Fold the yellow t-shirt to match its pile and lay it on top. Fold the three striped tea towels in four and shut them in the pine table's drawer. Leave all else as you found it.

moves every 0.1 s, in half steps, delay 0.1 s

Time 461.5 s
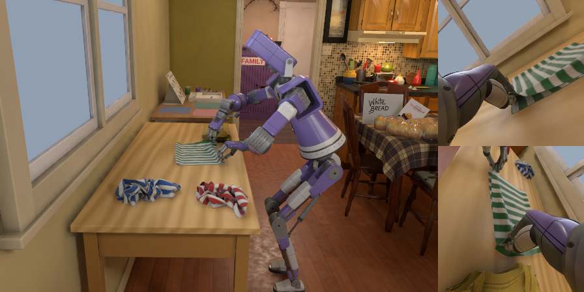C518 R496656764480597512453502412000t515539625i521553626m503548626r487547621e562604838 L508659692443582500581557512000t515457623i521444625m504446624r488449622e547614623

hold
R500500498i499485495 L500500498
R498502496t502517494i499488496m502496498r500502500 L502502498498500498500t501493498i499506498m500501500r500498500
R498502494t501505497i500498498m501505499r500508501 L502502500498502498500t500502500i500501499m500497500r500494500
R498502494t500503499i499499499m501504499r500506500 L502502500498502496500t500508502i500498500m500495501r500492500
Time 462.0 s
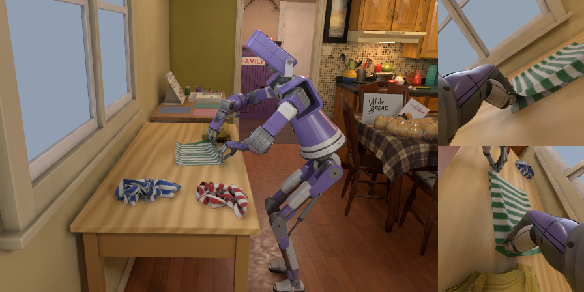C518 R496656764481597512453502412000t515538626i522553626m503548626r487548621e562605837 L509659692443582499582556511000t515457623i521443625m504446624r488448622e547614623

R498502494t500498499i500506499m500509499r500509500 L504502500498502496500t500514502i500493500m500491501r500489500
R498502494t501502499i500507500m500505500r500502500 L504502498498504496500t500510502i500496501m500496501r500496500
R498498494t501496499i500511498m500507500r500506500 L504500492494508492500t500509500i500493500m500494500r500493500
R498494494t500499499i500503499m500501500r500502500 L506498484492514488500t500502500i500499500m500499500r500498500
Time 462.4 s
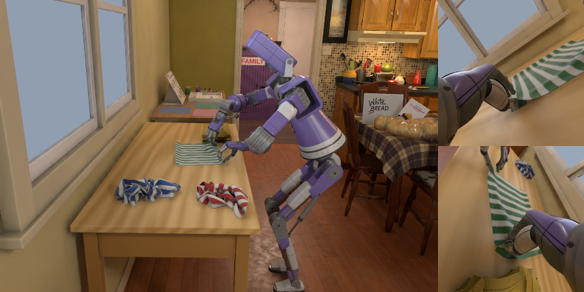C518 R496657763481597512453502412003t515538624i521556626m504556625r487556622e561605837 L509659692446584499584554508015t515468625i521438626m504438625r488439622e548612621

R498486494t500493500i500505500m500506500r500507500 L506498470488520484500t500504500i500496500m500496500r500495500
R500478496t500496500i500501500m500504500r500504500 L505498460486526482500t500501500i500498500r500498500e535432443
R500474496498500500500t500492500i500506500m500508500r500508500 L503496462486528482500t500503500i500497500m500497500r500497500
R498474494498498500500t500497500i500502500m500503500r500503500 L500496470488528482500i500498500
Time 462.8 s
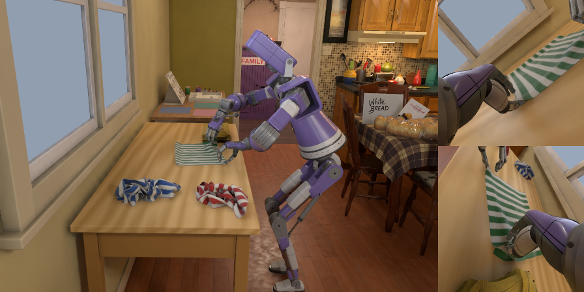C518 R496653762480597512453501412014t515532624i521562625m504562625r487562621e560605837 L511659685455589499589544490022t515472624i521435625m504435625r488434622e554600611

R492472492496496500500t500496500i500504500m500504500r500504500 L498494480490528482500
R490470488494496500500t500497500i500503500r500503500 L494492484490530482500i500499500m500499500r500499500
R486470484492496500500 L494490488490532482500
R484470480492494500500m500502500 L492488490492532484500i500499500
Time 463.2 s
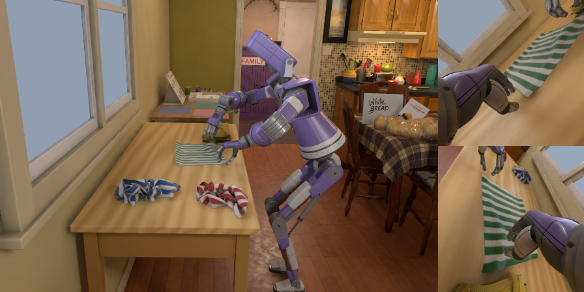C518 R495648760480598509455499411023t515528624i521566625m504566625r487566621e559604836 L511658682465594500590533472025t515473624i521433625m504433625r488433622e560592605

R482472478492494502500m500501500 L490486492492530484500
R480474476492494502500t500499500m500501500r500501500 L490486492492530484500
R478478472494496500500 L490486496492532484500
R477482466494494500500 L490484498492532484500
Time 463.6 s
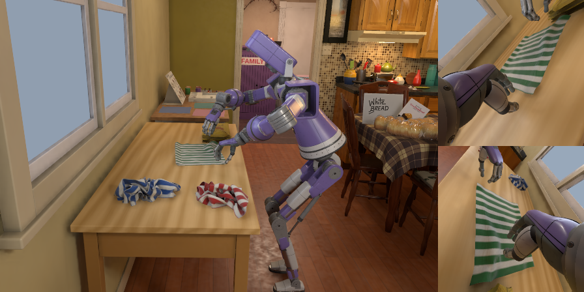C518 R490642755479598502459493409026t515526624i521567625m504568625r487568621e553604833 L509656680478598500583519448026t515473624i521432625m504433625r488432622e566583602

R471486456496494498500 L488482500496532486500e498476502
R465490445500494498500 L488482502500530490500e500480500
R461492435502494498500 L488482504502528492500e496488504
R461494433502494498500 L490482508500528492500e490486504
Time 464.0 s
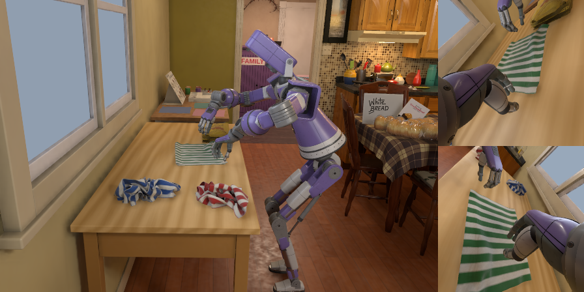C518 R484639745481598500463492408026t515526624i521567625m504568625r487569621e543607824 L507652680486599502571511431026t515473624i521432625m504433625r488432622e565578602

R461494433 L490484510500526492500e486490506
R463496433500496500500 L490486510502524492500e484492508
R463496431500494500500 L492490508502524492500e484490506
R465498431500494498500 L494492508502524492500e480490510
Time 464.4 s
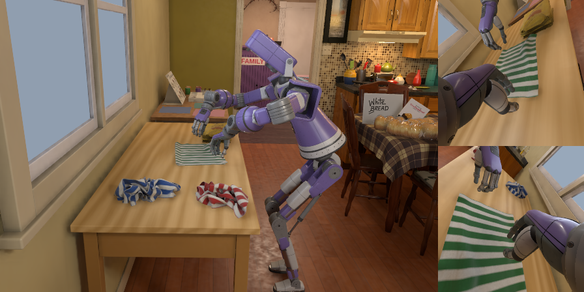C518 R477638733482598500465493407026t515526624i521567625m504568625r487569621e535608814 L505649682492600504560508420026t515473624i521432625m504433625r488432622e563577603

R467500429502494498500 L494494510500524494500
R469498432502494500500 L494496512500522496500
R471506430502492498500 L496500512498520498500
R471510430500490498500 L498500510498520500500
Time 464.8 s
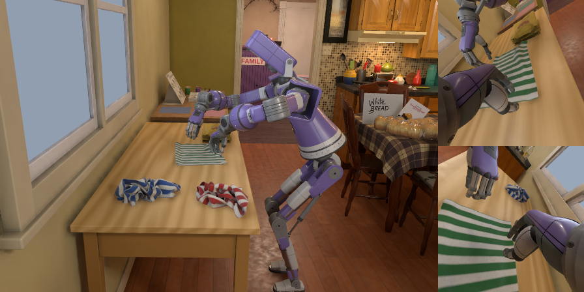C518 R470638716484599500470495405026t515526624i521567625m504568625r487569621e525607796 L504648684497600506544506411026t515473624i521432625m504433625r488432622e557575605

R473514430500490498500 L498500510498520500500
R475518430500492500500 L498502512500520498500
R477522432502492500500 L496500512500518498500
R479524432502492500500 L498500512500518500500
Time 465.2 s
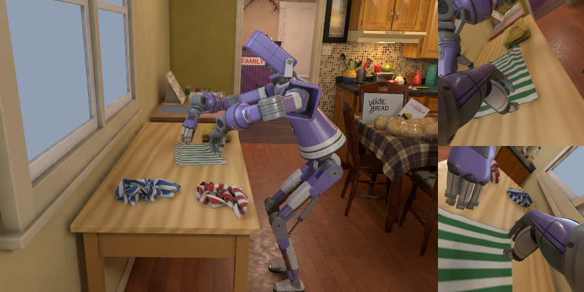C518 R465641704486599500476496403026t515526624i521567625m504568625r487569621e521606784 L504648686498600505533505406026t515473624i521432625m504433625r488432622e555575607

R483520444500492500500 L498500510500514500500
R489514462500494500500 L498500508500510500500
R494506480
R498502492
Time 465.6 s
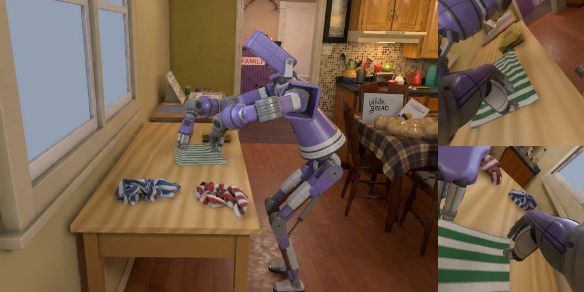C518 R461645692486599500481497402026t515526624i521567625m504568625r487569621e519605769 L503648688499600505523505403026t515473624i521432625m504433625r488432622e552576609

hold
hold
R498508498500496500500 L502508502500502500500
R496518494498492500500 L504514506
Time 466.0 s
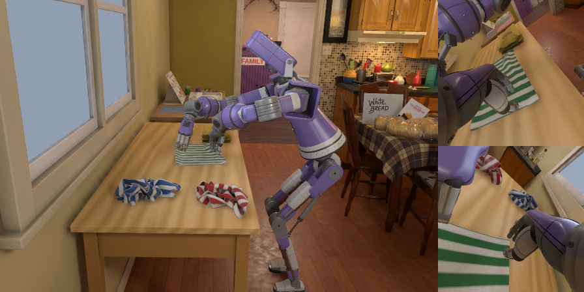C518 R461646691486599500482497402026t515526624i521567625m504568625r487569621e519605769 L503648688499600505522505403026t515473624i521432625m504433625r488432622e552576609

R496528490498488500500 L506524508500504500500
R494536488498484500500 L508530510500506500500
R494540486498480502500e503498464 L510532512500506500500e484506512
R494540484498480502500e503492462 L508530514500506500500
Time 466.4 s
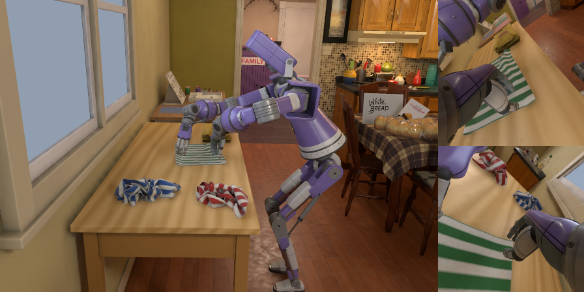C518 R460653689486599497493496400026t515526624i521567625m504568625r487569621e520606763 L505654690499600505519505402026t515473624i521432625m504433625r488432622e549578610

R494532488498484502500e501490464 L506526510500506500500
R496524492498490500500e500492472 L506520508
R498512496500494500500 L502508504500502502500
hold
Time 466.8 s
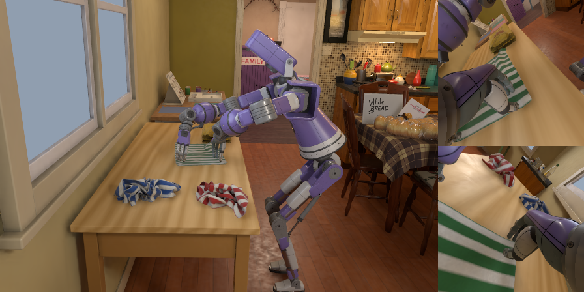C518 R459658687486599494502495400026t515526624i521567625m504568625r487569621e520604757 L506658692499600505516505401026t515473624i521432625m504433625r488432622e547580612

L500500500
hold
L500502500
R500508500 L500510500
R498518500 L500518500
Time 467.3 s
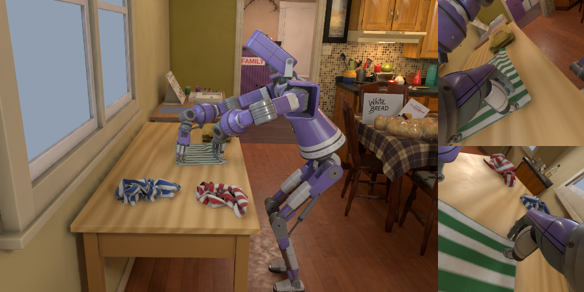C518 R459659687486599495502495400026t515526624i521567625m504568625r487569621e520604756 L506659692499600505516505401026t515473624i521432625m504433625r488432622e547580612

R498522500 L500522500
R498520500 L500520500
R500516500 L500516502
R498510500 L500510502
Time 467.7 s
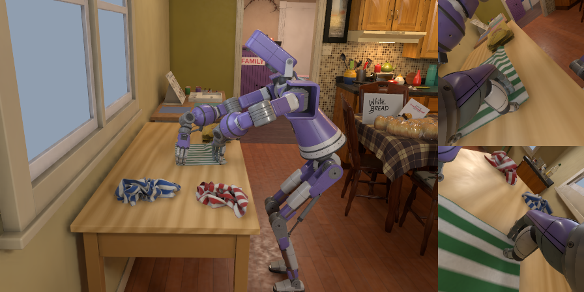C518 R459662687486599494502495400027t515526624i521567625m504568625r487569621e521605754 L506662692499600505516505401026t515474624i521432625m504433625r488432622e546582613

R498510500 L500510500
Rt501503500m500499500r500495500 L500508500r500502500
R500508500t501509498i500496499m500498499 Lt501493498i500504499m500502499r500506500
Rt501515497i500493499m500496499 L500506500t501487497i500507498m500504499
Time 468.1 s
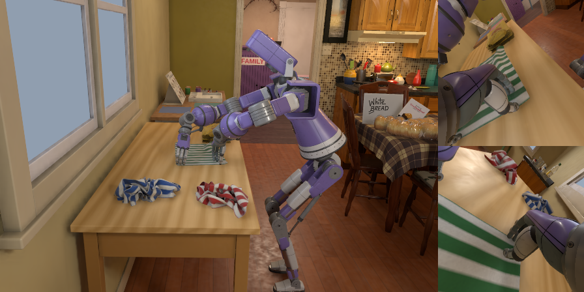C518 R459662687486599495502495400024t515528623i521567625m504567625r487565621e521605753 L506662692499600505516505401026t515474624i521433625m504433625r488434622e546582613

R500506500t502515496i500492498m500496499r500498500 Lt502482495i499509497m500505498
Rm500496499r500498500
Rt502508498i499494499m500496500r500497500 Li500506499r500501500
R498504500 L502504498m500502500
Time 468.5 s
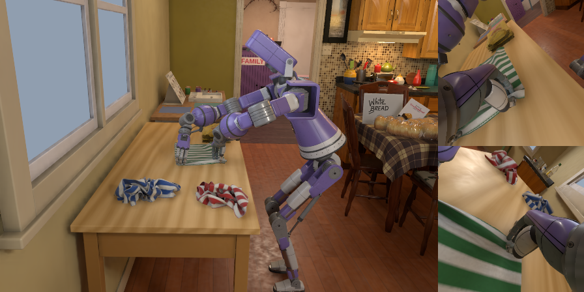C518 R459663686486599495502495400004t516542620i521559623m504562624r487562621e521605754 L506663692499600505516505401005t516458620i520439623m504438623r488438622e546582613

R498506502t500503500i500497500m500498500r500497500 Lr500502500
Rt500500501m500498500r500497500 L500506500t500497499i500504499m500502500
Rt499497502i500500501r500497500 L500506500t500498500r500502500
Rt499495502i500501501r500497500 Lt500500501i500502500m500501500r500502499
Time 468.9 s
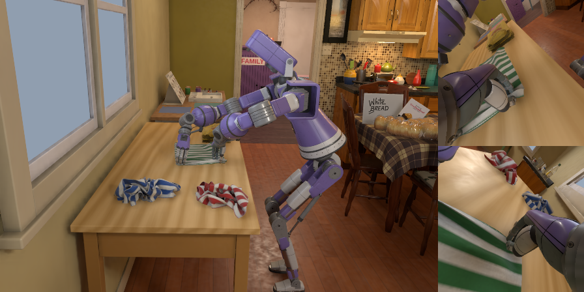C518 R459663686486599494502494400000t517544620i521557623m504560624r487559621e521605753 L506663693499600505516506401004t516458620i521441623m504439624r488439622e546582613

Rt499494502 Lt500503502i500500501m500500501
R498508502i500502501m500500501r500498500 Lt500501501i500501500r500502500
Rt499494502i500503501m500501501r500501500 Lt500495499i500504499m500502500r500502500
Rt499492503i500503502r500504500 L500508498t501493498i500505499r500502500
Rt499497502i500503501r500499500 Lt501492497m500503499r500502500
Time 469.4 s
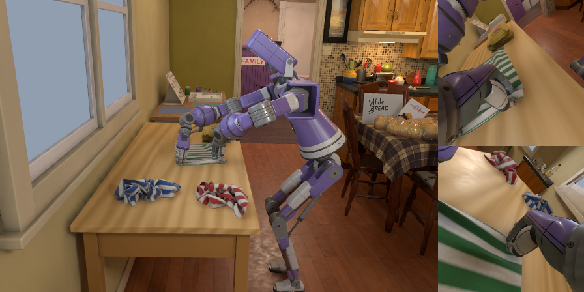C518 R459663686486599494502494400002t516541621i521557624m504560625r487557621e521605753 L506663693498600506516506401004t516460622i521441624m504440624r487441622e546583613

R500508502t500503500i500499500m500498499r500498500 Lt501492497i499506498r500503500
R500508502t500506498i500498499m500497499 L502506498498500498500t501491497m500503499
Ri500497499m500496499r500498500
Rt501507497i500495499
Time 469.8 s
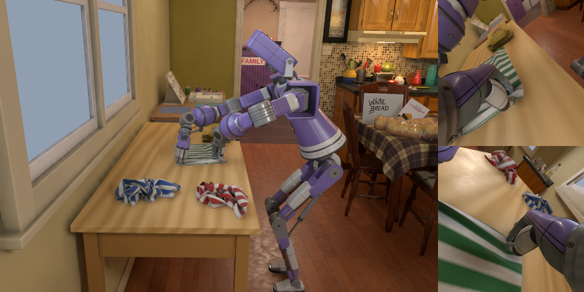C518 R459663686486599494502494400000t516544621i520556623m504558624r487556621e521605753 L506663693499600505516505401003t515459622i520442624m504441624r487442622e546582613

Rt501506498m501498499 L500508496i500506499
Rt501506498
Ri500495499m500498500r500499500 L500506498
Rt501506498i500495498 Lt501491497i500507498m500503500r500502499
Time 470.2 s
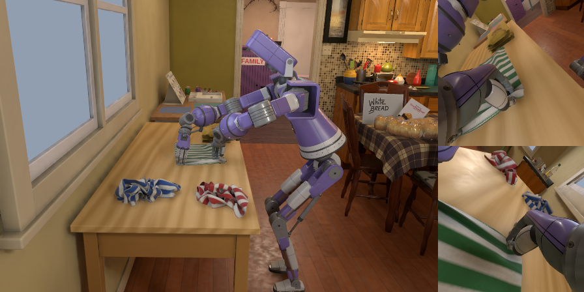C518 R459663686486599494502494400000t515546621i521555624m504555623r487555622e521605753 L506663693499600505516505401002t515459622i521442624m504442624r487442622e546582613

hold
R500506502t501507498i500494498m500499500r500499500 Lt501490497r500503499
R500506502 Lm500503499
Rm500499499r500499500 Li500507498
R500508502t501507497m500498499r500498500 Lt501489496
Ri499493498 Lm500504499r501503499
Li499508498
hold
Rt502508497
Lt501488496i500508497r500503500
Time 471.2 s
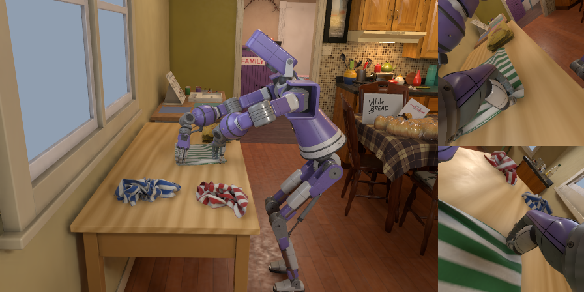C518 R459663686486599494502494400000t515546621i520555624m504553623r487552622e521605753 L506662693499600505516505401001t515459623i521443625m504443625r487444623e546582613

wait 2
R498498502502502502500 L502498496m500504498r500503499
R498488500504502502500 L502488494
R498472500506504504500m500498500e490484522 L502472496i499509497
R502460498506506504500i500492497e484472528 L502460498
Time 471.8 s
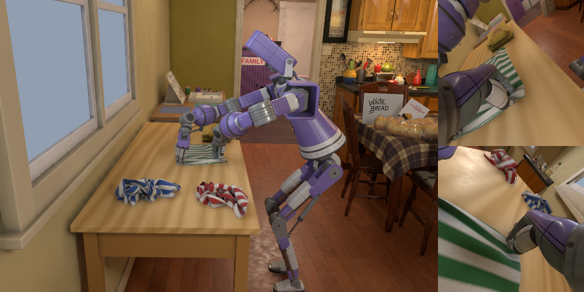C518 R458660686484599497501497400000t515547621i520555625m504553624r487552622e521604756 L506660692499600505516505401001t515459623i521443625m504443624r487445623e547581612

R504464498506504502500t500493503i501500501m500501502r500498500e488472522 L500464498
R502480498t500496503i500497501m500497501r500495500 L500480498
Lr500502499
R500500500500500500500t500499500i500498499m500499500r500501500
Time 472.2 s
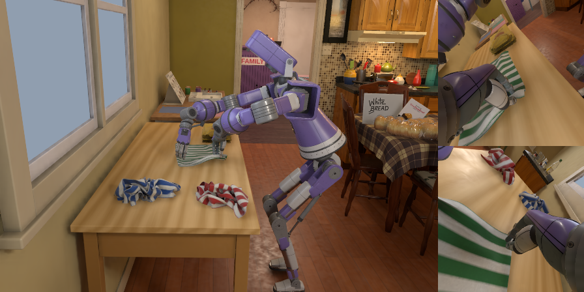C518 R459655686483599500499499400000t515542624i521555626m504552625r487549622e519600759 L506655692499600505516505401001t515459623i520443625m504443624r487445622e548579611

R500500500t501508497i500494498m500498499
R500500500t502515494i499491496m501496498 L500500500
Rt502515495i499490497
Rt501505499i500496499m500499500 B500503500
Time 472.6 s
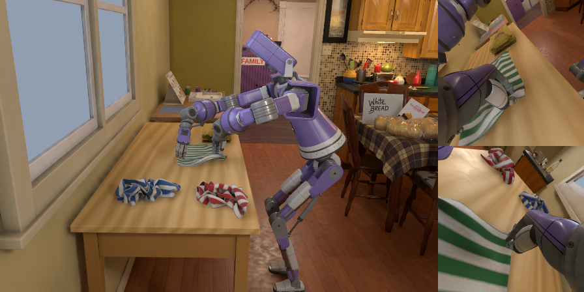C518 R459655686483599500499499400000t515544623i521553625m504550625r487551622e519600759 L506655692499600505516505401001t515459623i520442625m504443624r487446622e548579611

Rt501502500i500497499 B499509500
Rt500501499 B499517500
B498524500
Ri500497499 B498530499
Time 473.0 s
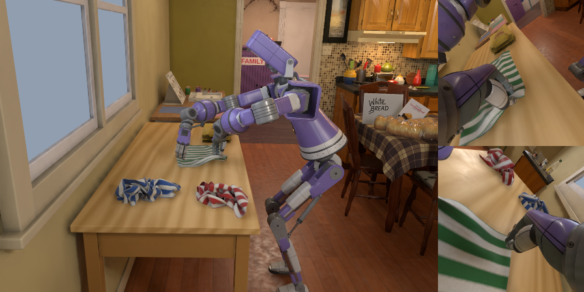C518 R459655680483599499499499400000t514543624i521553626m504551625r487551622e519600753 L507655686499600505516505401001t515459623i520442625m504443624r487446622e549579605

B497533499
B497533499
B497531500
B498527500
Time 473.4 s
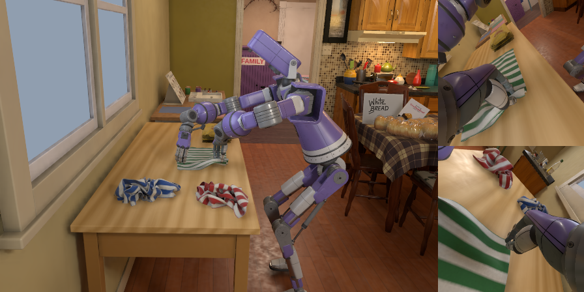C518 R460655667483599500499499400000t514543623i522553626m504550625r487551622e521600739 L508655672499600505515505401001t515459623i520442625m504443624r487446622e550579592

B499520500
B499511500
hold
hold
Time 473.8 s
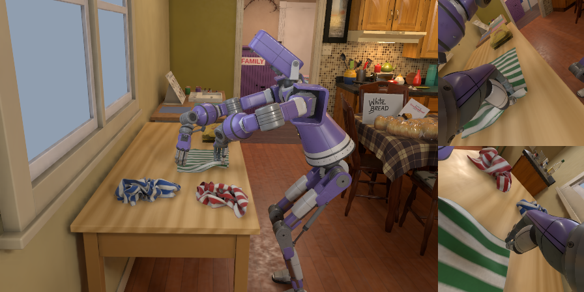C518 R461655661483599500499500400000t514543623i522553626m504550625r487551622e521600734 L508655666499600505515505401001t515459623i520442625m504443624r487446622e551579586

hold
Rt501504500i499497499
hold
hold
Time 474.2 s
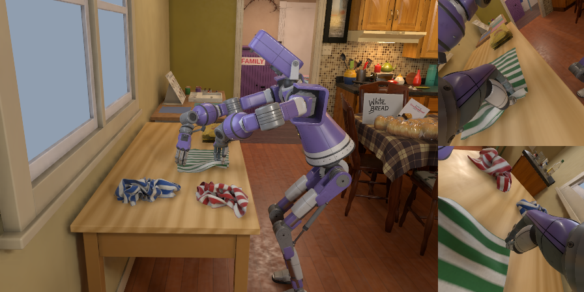C518 R461655662483599500499499400000t515543624i521553626m504550625r487551622e521600734 L508655667499600505515505401001t515459623i520442625m504443624r487446622e551579586

hold
R502500502500500498500
R504500502498502496500t501502499i500498499r500501500
R504500504498502494500t500495500i500503500m500505500r500506500
R506500506496502492500t500496500i500501500m500503500r500503500
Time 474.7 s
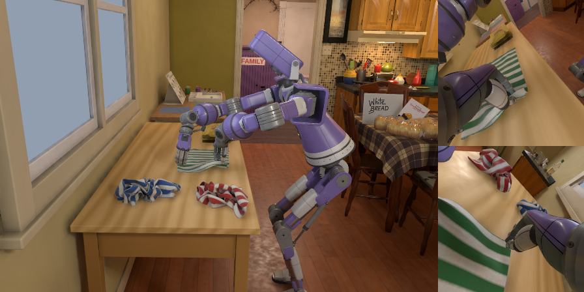C518 R462655662485599499498499400000t515543624i521554626m504551625r487551622e521601734 L508655667499600505515505401001t515459623i520442625m504443624r487446622e551579586

R508498506496502492500t500491500i500506500m500508500r500508500
R508500506498504492500t500497500i500501500m500503500r500502500
R508502504498504492500t500493500i500506500m500507500r500507500
R506508504498502494500t500498500i500502500m500502500r500502500
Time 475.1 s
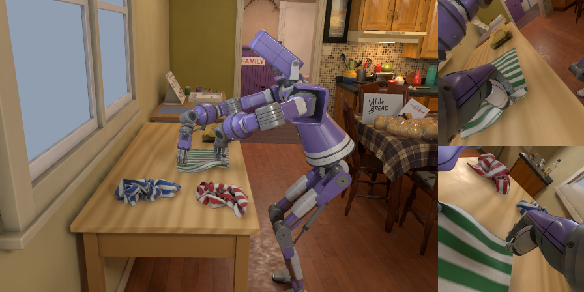C518 R463655663491600497496497400006t515537624i521557626m504557625r487558622e521601736 L508655667499600505515505401001t515459623i520442625m504443624r487446622e551579586

R506514504t500493500i500507500m500507500r500507500
R506518504t501489500i500511500m500511500r500511500
Rt501486500i500514500m500514500r501511500
Rr500510500
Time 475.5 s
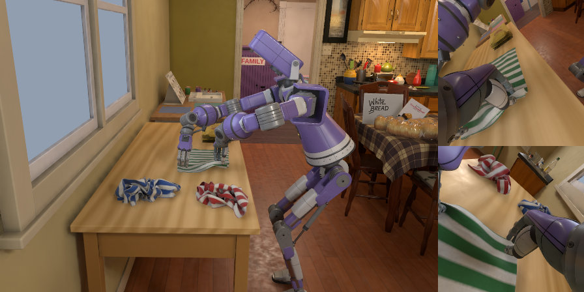C518 R465658664492600497495496400024t515528624i521566626m504567625r487567622e522603737 L508655667499600505515505401001t515459623i520442625m504443624r487446622e551579586

R500500500t500494500r500505500
hold
R500502500
R500510500
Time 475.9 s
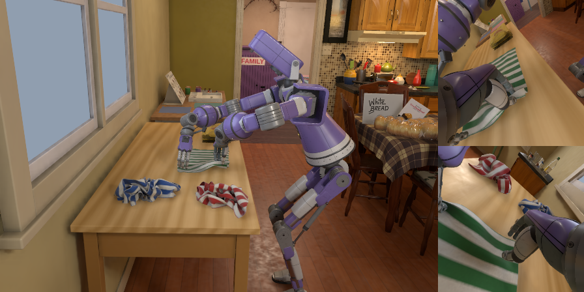C518 R464658664492600497495496400040t515520624i521574626m504574625r487574622e522603737 L508655667499600505515505401001t515459623i520442625m504443624r487446622e551579586

R500518498
R500524498
R500522500
R500516500
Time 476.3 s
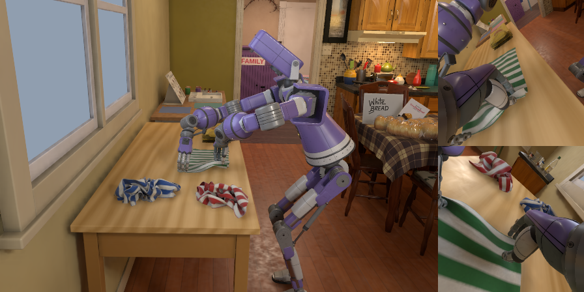C518 R465662664493600497495496400040t515519624i521574626m504574625r487574622e523605735 L508655667499600505515505401001t515459623i520442625m504443624r487446622e551579586

R498510500
hold
Rt500503500i500497500m500497500r500498500
R500508502t500506499i500496499m500499500r500494500
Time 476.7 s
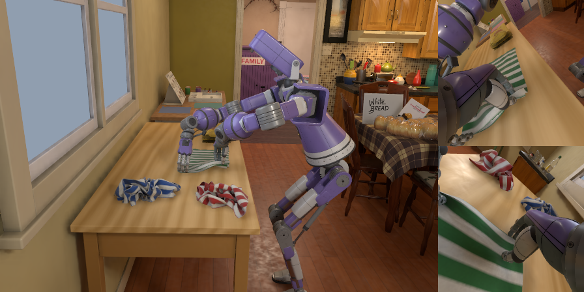C518 R464662664492600497495496400041t516519624i521574626m504574625r487574622e523605734 L509655667499600505515505401001t515459623i520442625m504443624r487446622e551579586

Rt500513498i500492498m500497499
R500506502t501519497i500490498m500496499
Rt501516497r500498500
Rt501512497i500494499m500496499r500497500
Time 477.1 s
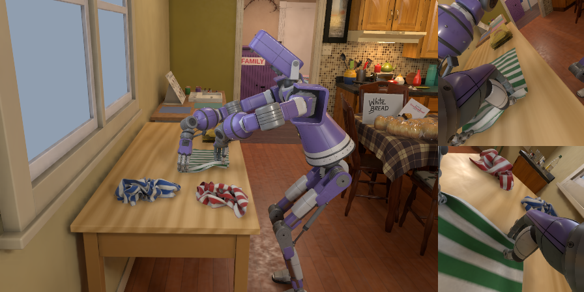C518 R464663664492600497495497400021t516531622i521565624m504570624r487569622e523605735 L508655667499600505515505401001t515459623i520442625m504443624r487446622e551579586

R500504502i500495500m500495500r500495500
R500504502t500499501i500498500m500497500
R500504502t499495502i500500501m500499501r500497500
R500506502m500500501r500497500
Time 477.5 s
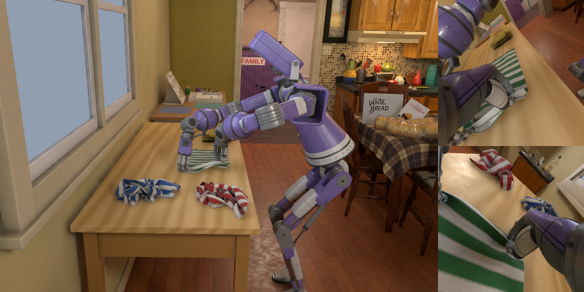C518 R464663664492600496495496400011t516537621i521561624m504566624r487564622e523605735 L508655667499600505515505401001t515459623i520442625m504443624r487446622e551579586

Rt499495502i500501501
R500508502t500495502i500502501r500498500
Rt500495502
R500508502t500494502i500503501r500501500
Rm500498500r500504500
R500508504t500497501i500500501m500499500r500499500
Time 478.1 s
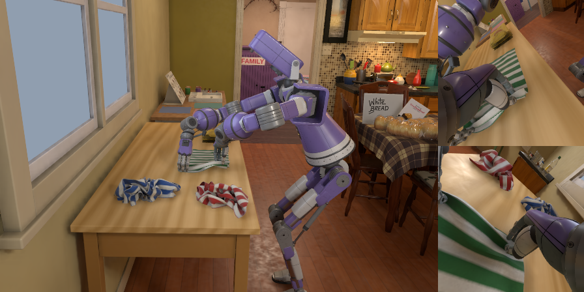C518 R464663664492600496495496400013t516536622i521562625m504566625r487562622e523605735 L509655667499600505515505401001t515459623i520442625m504443624r487446622e551579586

Rt500502500i500497499m500498499
Rt500505499i500496499m500498499r500496500
R500508504t500506499i500495498m500497499
R500506504t501509497i500494498m500497499
